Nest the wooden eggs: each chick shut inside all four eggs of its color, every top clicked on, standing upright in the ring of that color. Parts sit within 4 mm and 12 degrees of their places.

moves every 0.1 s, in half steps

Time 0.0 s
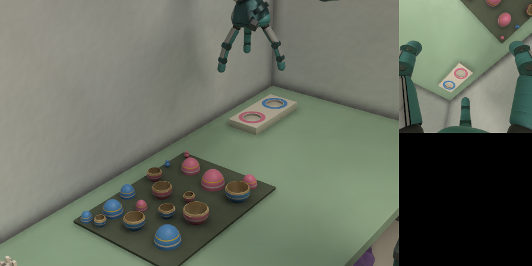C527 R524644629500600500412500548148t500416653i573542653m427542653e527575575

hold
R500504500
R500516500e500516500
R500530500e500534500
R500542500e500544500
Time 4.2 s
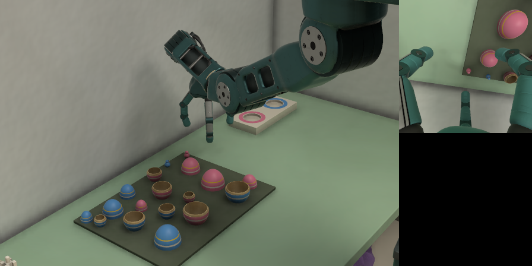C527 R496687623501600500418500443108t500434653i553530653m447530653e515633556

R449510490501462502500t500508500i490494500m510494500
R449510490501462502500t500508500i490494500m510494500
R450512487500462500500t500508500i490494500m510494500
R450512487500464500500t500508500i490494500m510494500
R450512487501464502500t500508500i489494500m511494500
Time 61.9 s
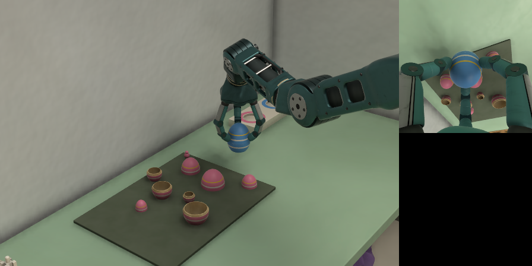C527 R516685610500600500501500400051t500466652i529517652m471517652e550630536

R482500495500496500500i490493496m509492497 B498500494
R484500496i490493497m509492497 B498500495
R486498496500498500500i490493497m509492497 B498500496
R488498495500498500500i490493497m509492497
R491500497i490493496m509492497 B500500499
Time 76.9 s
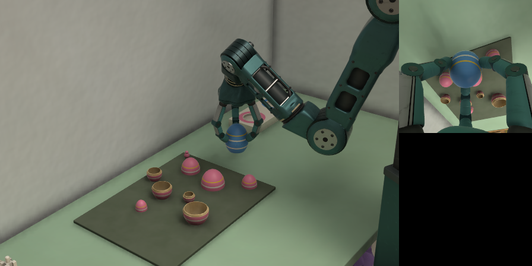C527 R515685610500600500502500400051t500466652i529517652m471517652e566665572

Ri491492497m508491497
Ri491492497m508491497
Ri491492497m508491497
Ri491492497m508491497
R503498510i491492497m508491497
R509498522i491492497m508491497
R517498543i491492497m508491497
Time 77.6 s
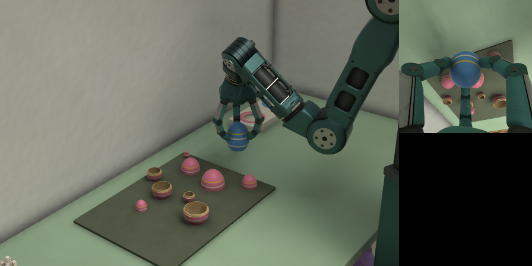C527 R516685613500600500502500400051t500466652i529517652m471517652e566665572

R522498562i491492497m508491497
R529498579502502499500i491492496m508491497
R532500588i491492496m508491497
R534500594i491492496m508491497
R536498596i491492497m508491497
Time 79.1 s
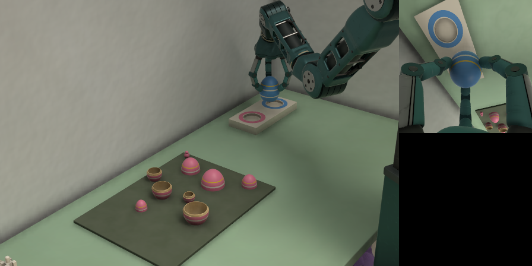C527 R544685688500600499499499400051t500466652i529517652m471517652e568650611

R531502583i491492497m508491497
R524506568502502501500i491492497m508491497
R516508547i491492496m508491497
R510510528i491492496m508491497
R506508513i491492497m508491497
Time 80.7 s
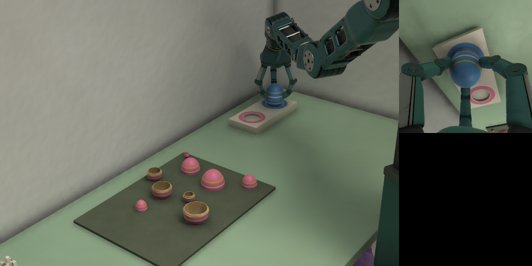C527 R549698702501600500498500400051t500466652i529517652m471517652e570641621

Ri491492497m508491497
R500500500i491492497m508491497
Ri491492497m508491497
Ri491492497m508491497
Rt500507498i493493497m507492497
Rt500503499i497497499m503497499
R500500500t500499500i501500500m499500500
hold
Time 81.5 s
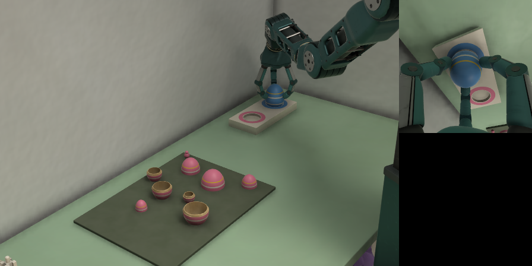C527 R549699701500600500498500400052t500466652i530517652m470517652e570641621

R500500500t500498500i501501500m498501500
Rt500498500i502501500m498501500
Rt500495500i504502500m496502500
R500490500i504502500
R500476500
R500462500i502501500
R499452498t500499500m499501500
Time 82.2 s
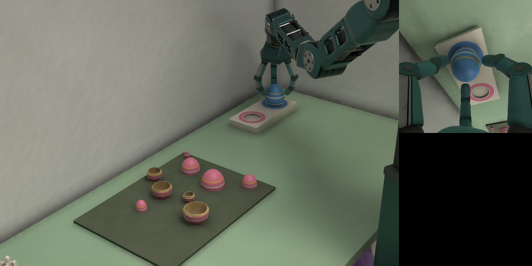C527 R549694702500600500498500400063t500460652i535520652m466520652e570641621

R500458500
R500470500
R500486500
R500496500
hold
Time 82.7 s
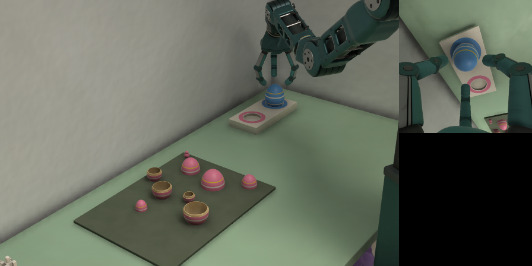C527 R549687701500600500498500400065t500459652i535520652m465520652e570640622

hold
R490500488t500504500i496498500m503498500
R476500474t500510500i492495500m508495500
R460502457t500511500i490494500m510494500
R448502444t500511500i490494500m510494500
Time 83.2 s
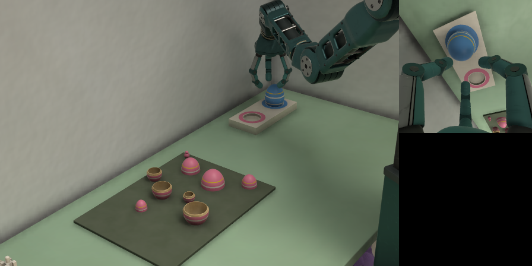C527 R543688695500600500498500400046t500469652i527516652m472516652e568643619

R438502433t500511500i490494500m510494500
R434504426i493496500
R432504424t500503499i495497498m504498499
R430504425t500501500i499499500m501500500
R430502425
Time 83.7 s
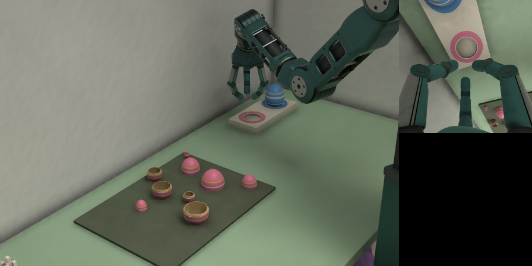C527 R524688675500600500498500400028t500477652i519511652m480511652e561650606

R432504424t500504499i496498499m504498499
R432504424t500501500i499499500m501500500
R432504424
R430502425t500503500i496498499m504498499
R430502425t500499500i501500500m499500500
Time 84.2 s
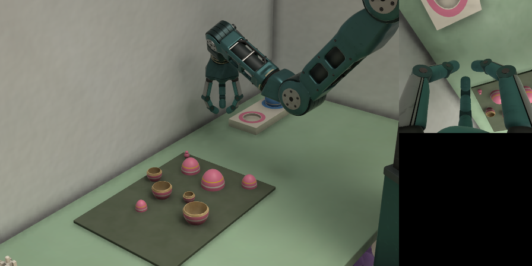C527 R505689654500600500498501400022t500480652i516510651m483510651e553653596

R430504425t500503499i496498499m503498499
R432504424t500500501i501501501m500500501
R432506424t500501500i499499500m501499500
R432508426t500504499i495497498m505497498
R442514436t500499501i501501501m500500501
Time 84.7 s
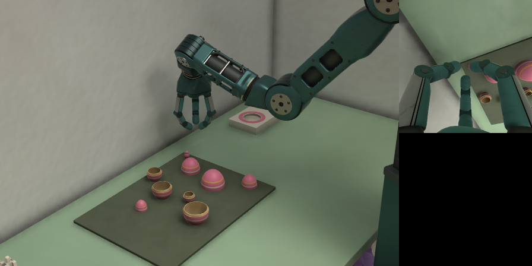C527 R489691636501600500498500400020t500481652i515509651m484509651e544651587

R456522450t500499501
R473524471
R488520487
R496512495
hold
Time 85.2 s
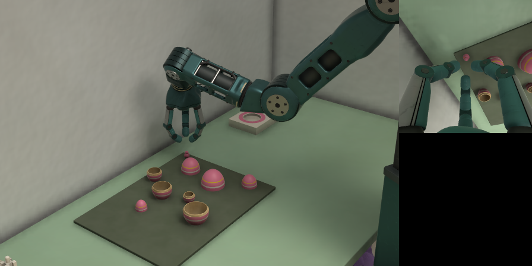C527 R482696628500600500498500400022t500481653i517510653m484510653e541650584

hold
hold
R501518502
R502536501
R502546499
R500544500501502502500
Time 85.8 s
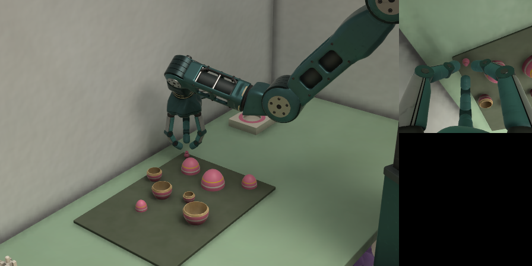C527 R482701628501600500498500400022t500481653i517510653m484510653e541651583

R500532500
R500518500
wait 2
R500500500
hold
Rt500503500i497499500m503499500
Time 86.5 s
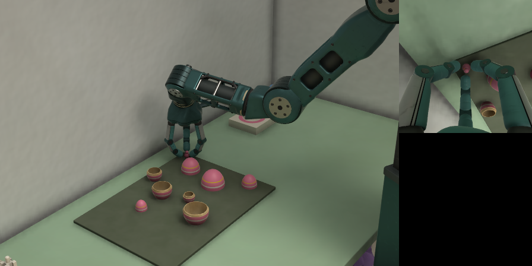C527 R482707628500600500498500400022t500481653i517510653m484510653e542651583

Rt500505500i496497500m504497500
Rt500505500i495497500
Rt500505500i495497500m505497500
Rt500505500i495497500m505497500
Rt500505500i495497500m505497500
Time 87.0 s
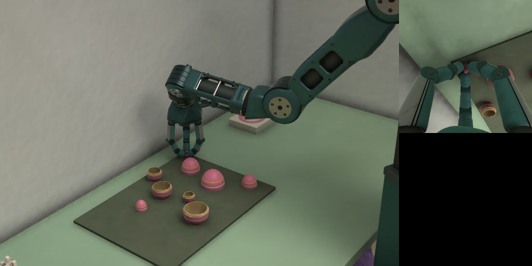C527 R482707628500600500498500400009t500488653i511506653m489506653e542651583

Rt500505500i495497500m505497500
Rt500502499i497498498m503498498
R500498500t500503497i495497496m505497496
R500488500
R500472500500498500500
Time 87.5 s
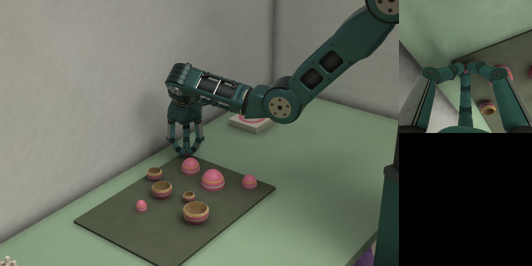C527 R482706628500600500498500400005t500489652i510506653m491505652e542651583

R501452496500492500500t500503499m504498498
R502438485500486500500
R503442453500484500500
R505458424499484498500
R504478407499484498500
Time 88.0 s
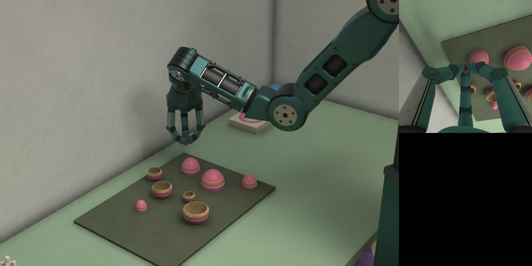C527 R482692619500600500509501400005t500489652i510506652m490506652e544653579

R504492401499484498500
R504498399498484501500
R504500399498482501500
R506502400500482500500
R505502403499484498500
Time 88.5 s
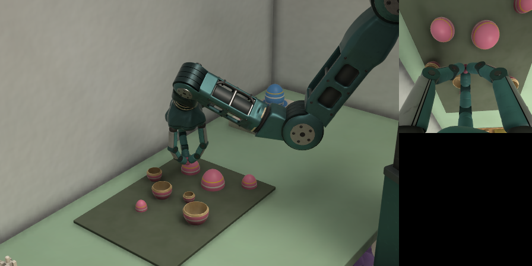C527 R484691589500600501526501404005t500489652i510506652m490506652e549659566

R504504413498484499500
R502508430498484501500
R501510454498486501500
R500512473500488500500
R501508489
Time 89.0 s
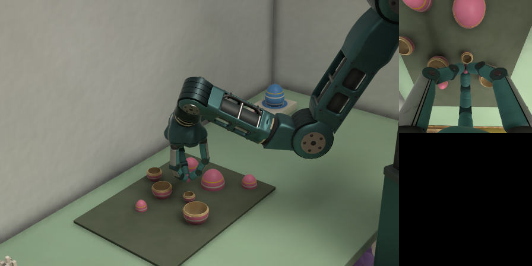C527 R484694575500600501539501408005t500489652i510506652m490506652e552661560

hold
R500500500498500501500
hold
hold
R500516500
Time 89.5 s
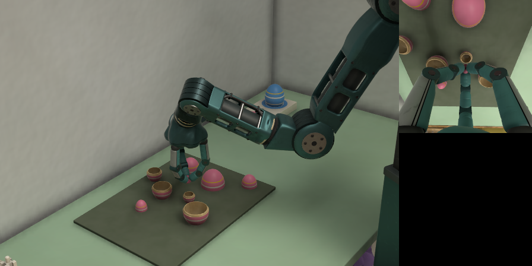C527 R484694575499600500539500408005t500489652i510506652m490506652e553661560

R500532500499500498500
R500540500t500504498i496497498m504497498
R501536502
R502526501
R502514499
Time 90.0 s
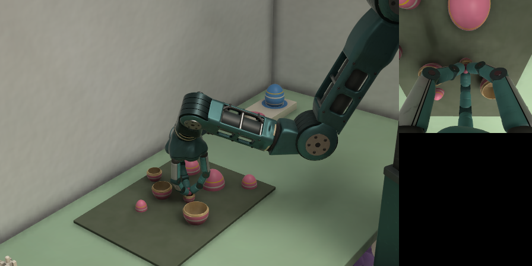C527 R484703575501600500539499408005t500489652i510506652m490506653e555662560

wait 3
Rt500502499i498499499m502498499
Rt500499500i499500500m501500500
Ri501501500m499500500
Rt500498500i502501500m498501500
Rt500498500i502501500m498501500
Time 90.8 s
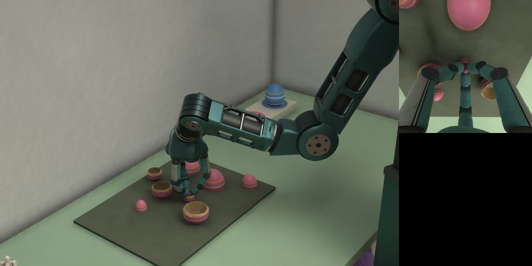C527 R485703575500600500539499408008t500488652i511506653m489506653e555662560

Rt500497500i503502500m497502500
hold
hold
Rt500499500
hold
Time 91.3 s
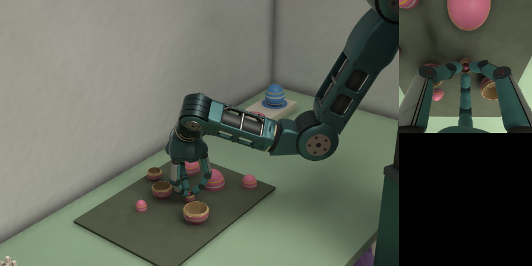C527 R484703575500600500539499408015t500484652i514508653m486508653e555662560

hold
hold
R498484501t500495500i504502500m496503500
R491466498t500490500i508505500m491505500
R469456493500498500500
R446456487
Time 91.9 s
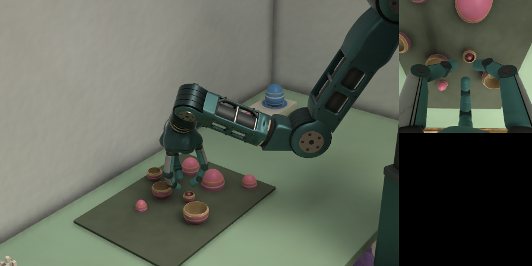C527 R480696574500600500539500408032t500475652i521512653m479512653e551660560

R422470481502498499500
R406488478
R410500477500496500500
R426506482
R453510489499498502500
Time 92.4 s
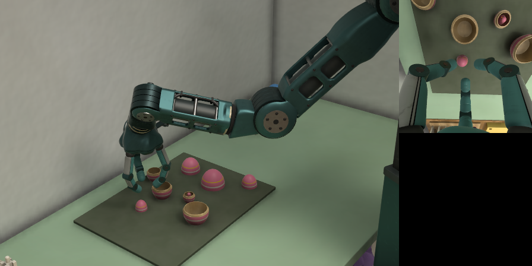C527 R458694568501600500542500409035t500474652i522513653m478513653e532646557

R473512493
R489508497
hold
hold
hold
R502520499500498500500
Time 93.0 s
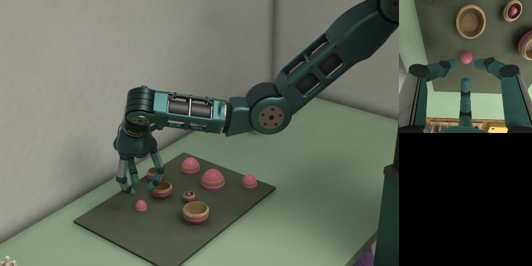C527 R456696568500600500542500409035t500474652i522513653m478513653e529643557

R501542498
R501554498
R500550500
R500536500
R500520500
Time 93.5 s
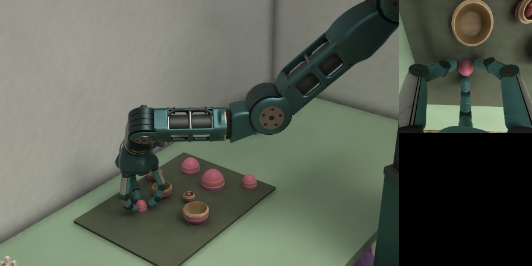C527 R456707568501600500543500410035t500474652i522513653m478513653e529643557

R500508500
hold
hold
Rt500505500i495497500m505497500
hold
